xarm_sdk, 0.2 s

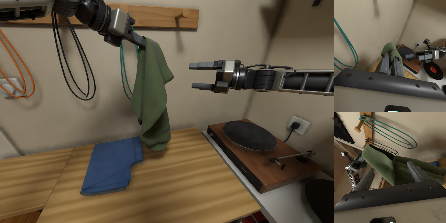R 540 -226 1237, 59 81 -4, 48 -38 -79, 92. L 598 -61 1340, 47 -78 -42, -86 -52 0, 9. Base. Head -14 29. Camera 128 -22 1341, 85 -22 -48, -25 -97 0
right.set_servo_cartesian([540.2, -225.9, 1237.0, -92.7, -37.8, -34.4])
right.set_gripper_position(711)
left.set_servo_cartesian([598.3, -61.0, 1339.8, -179.7, -64.8, -59.2])
left.set_gripper_position(71)
base.move(0.0, 0.0, 0.0)
head.move(-14.3, 28.6)

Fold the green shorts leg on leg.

right.set_servo_cartesian([540.0, -225.8, 1237.2, -92.7, -37.9, -34.4])
left.set_servo_cartesian([598.0, -60.8, 1340.7, -179.7, -65.0, -59.2])
left.set_gripper_position(41)
